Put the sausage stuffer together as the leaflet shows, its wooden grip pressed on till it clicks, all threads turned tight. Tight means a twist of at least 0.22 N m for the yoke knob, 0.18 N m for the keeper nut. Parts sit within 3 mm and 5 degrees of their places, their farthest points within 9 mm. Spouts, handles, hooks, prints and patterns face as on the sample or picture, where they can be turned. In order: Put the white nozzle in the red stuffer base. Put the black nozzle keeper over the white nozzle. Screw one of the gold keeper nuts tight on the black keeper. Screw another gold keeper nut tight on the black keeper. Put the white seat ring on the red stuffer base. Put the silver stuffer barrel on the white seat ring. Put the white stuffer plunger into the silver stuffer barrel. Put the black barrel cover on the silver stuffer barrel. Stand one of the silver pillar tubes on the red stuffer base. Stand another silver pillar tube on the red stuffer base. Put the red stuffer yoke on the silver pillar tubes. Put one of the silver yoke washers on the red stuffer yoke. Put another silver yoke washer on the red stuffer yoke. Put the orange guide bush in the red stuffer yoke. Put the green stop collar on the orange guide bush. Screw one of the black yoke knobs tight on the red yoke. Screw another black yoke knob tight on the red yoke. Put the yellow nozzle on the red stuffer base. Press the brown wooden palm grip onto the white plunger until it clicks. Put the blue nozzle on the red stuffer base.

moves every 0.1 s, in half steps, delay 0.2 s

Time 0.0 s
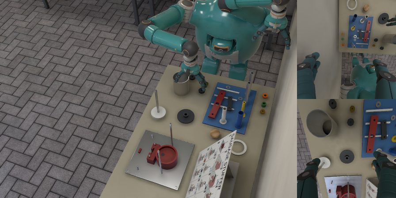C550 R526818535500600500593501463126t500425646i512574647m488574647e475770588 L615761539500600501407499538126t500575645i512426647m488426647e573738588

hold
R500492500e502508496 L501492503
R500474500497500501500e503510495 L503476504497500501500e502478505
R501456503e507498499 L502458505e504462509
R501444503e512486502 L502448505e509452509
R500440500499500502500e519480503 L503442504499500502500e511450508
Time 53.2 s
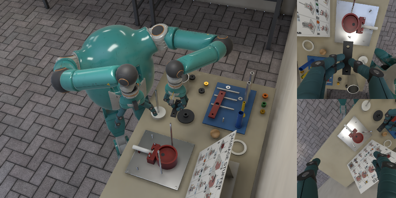C550 R468753438499600500592501539126t500425646i512574647m488574647e403721463 L503794481499600500405499532007t500513644i512488645m488488645e559753528

L433562451499504502500
L448584461499504502500
L461596471497504501500
L469600477
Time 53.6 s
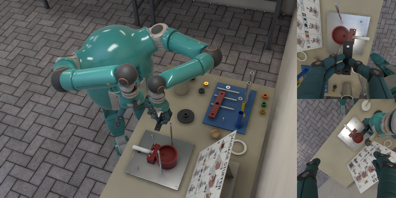C550 R468753438499600500592501539126t500425646i512574647m488574647e403721463 L486802469499600501406499534007t500513644i512488645m488488645e546755513

L473604479499502502500
L474600480500504500500
L477586483
L481566488
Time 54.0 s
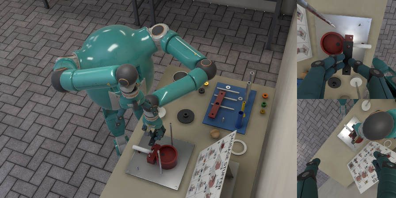C550 R468753438499600500592501539126t500425646i512574647m488574647e403721463 L478824463499600500407499536007t500513644i512488645m488488645e540767506

L492536494
hold
L500500500
L500500500
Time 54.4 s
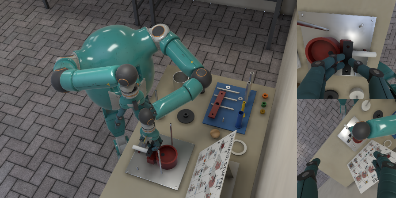C550 R468753438499600500592501539126t500425646i512574647m488574647e403721463 L474839460499600500407499537007t500513644i512488645m488488645e536775504

L500500500500502500500
L500502500
L500506500
L499508502500502500500
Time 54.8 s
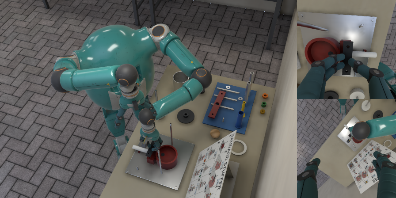C550 R468753438499600500592501539126t500425646i512574647m488574647e403721463 L474839460499600500407499538007t500513644i512488645m488488645e536775504

L499508502
L500508500
L500510500
L500510500
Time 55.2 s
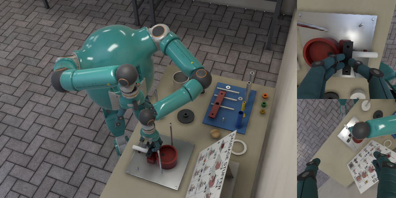C550 R468753438499600500592501539126t500425646i512574647m488574647e403721463 L474841460499600500408499539007t500513644i512488645m488488645e535776504

L500510500
L500512500
L500512500
L500510500
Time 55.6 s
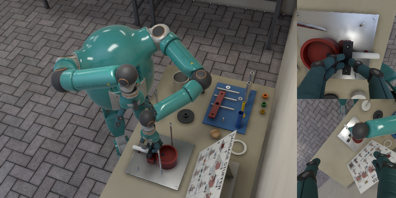C550 R468753438499600500592501539126t500425646i512574647m488574647e403721463 L474843460499600500408499539007t500513644i512488645m488488645e535777504

L500510500
L500510500
L500510500
hold
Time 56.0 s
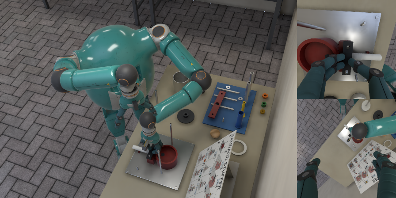C550 R468753438499600500592501539126t500425646i512574647m488574647e403721463 L474846460499600500408499539007t500513644i512488645m488488645e535779504

L500500500
hold
hold
hold
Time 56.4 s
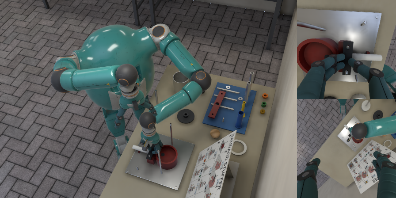C550 R468753438499600500592501539126t500425646i512574647m488574647e403721463 L474846460499600500408499539008t500513644i512488645m488488645e535779504

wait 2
Lt500492497i500506498
Lt500496498i500502499m500502499
Lt500502501i500497501m500497501
L500496500t500507501i500492501m500492501
L504474500498500499500t500514502i500486502m500486502
L513450498498496499500t500511501i500486501m500486501
L535432494496484498500t500506500i500493500m500492500
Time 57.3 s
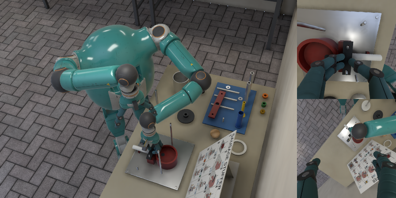C550 R468753438499600500592501539126t500425646i512574647m488574647e403721463 L474845460499600500408499539011t500515644i512486646m488486645e535779504

L557426491493474496500t500501500i500499500m500499500
L567424492493470496500
L570424496493466496500
L570422501493464496500
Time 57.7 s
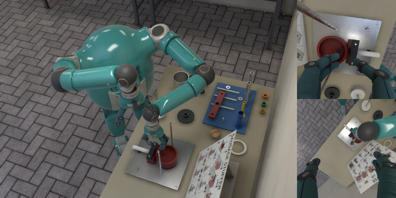C550 R468753438499600500592501539126t500425646i512574647m488574647e403721463 L481832459501600496404502529034t500525645i512475647m488474646e540771507

L571424506496460500500
L574432514499452502500
L578448523505442503500
L582474529514430507500
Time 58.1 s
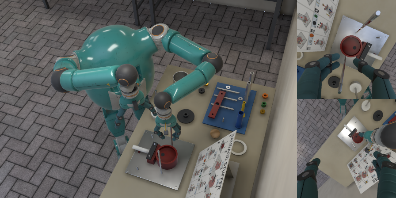C550 R468753438499600500592501539126t500425646i512574647m488574647e403721463 L497815458504600492400504501032t500525645i512476647m488476647e549761515

L583500535521420511500
L587520537521416511500
L591528537520416508500
L592528539517418507500
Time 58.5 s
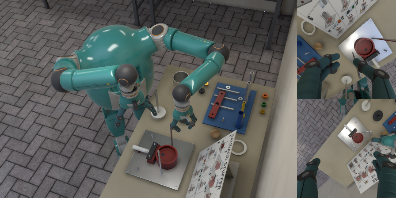C550 R468753438499600500592501539126t500425646i512574647m488574647e403721463 L515809465500600503413502452032t500525645i512476647m488476647e557759524

L593524542513420505500
L594518545511422501500e531494566
L595514548510424498500
L592512548506426497500
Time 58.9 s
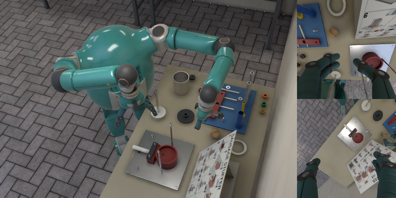C550 R468753438499600500592501539126t500425646i512574647m488574647e403721463 L535814473489599513458507410032t500525645i512476647m488476647e565761537

L590512552505426498500
L590510556505426498500
L589508558505426496500
L586508559505426496500
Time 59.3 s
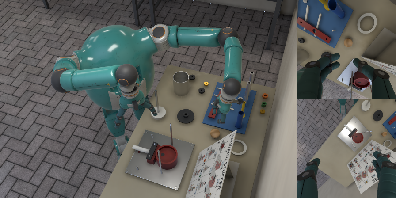C550 R468753438499600500592501539126t500425646i512574647m488574647e403721462 L555817484483598511514513402032t500525645i512476647m488476647e570760552

L584508560505426496500
L583510562505426496500
L584514564504424493500
L583518562504422493500
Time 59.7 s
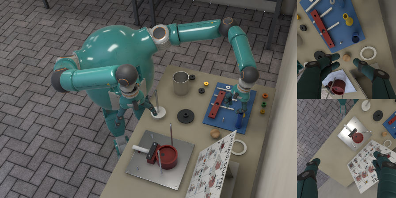C550 R468753438499600500592501539126t500425646i512574647m488574647e403721462 L575819496481598504565515426032t500525645i512476647m488476647e572758568

L582522559505422494500
L582530554506422492500
L581540547506420489500
L578554536506424489500
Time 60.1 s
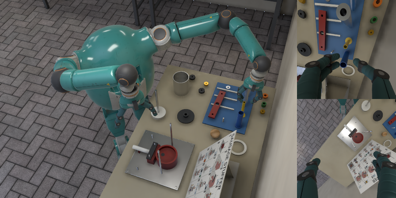C550 R468753438499600500592501539126t500425646i512574647m488574647e403721462 L593823509485599497596513476032t500525645i512476647m488476647e572756579

L573566525507430490500e505520482
L559576513509438491500e506526467
L545576505506448492500
L532562503504462493500
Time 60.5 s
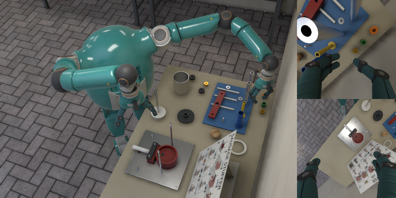C550 R468753438499600500592501539126t500425646i512574647m488574647e403721462 L611835517494600496594507533032t500525645i512476647m488476647e572759579

L518546505505476496500
L508522502
L503506499501498498500
hold
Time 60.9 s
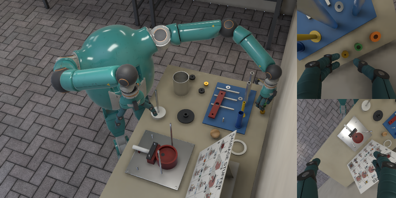C550 R468753438499600500592501539126t500425646i512574647m488574647e403721463 L618848518499600500580501560032t500525645i512476647m488476647e573765573

hold
L496524498
L494546495
L496550495
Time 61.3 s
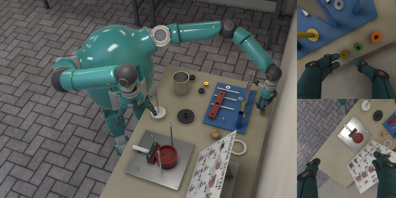C550 R468753438499600500592501539126t500425646i512574647m488574647e403721463 L619849518500600500579500561032t500525645i512476647m488476647e573765572

L498542499t500496500i500505500m500504500
L498524499t500495500m500505500
L498508499t500495500i500505500m500505500
Lt500495500i500505500m500505500
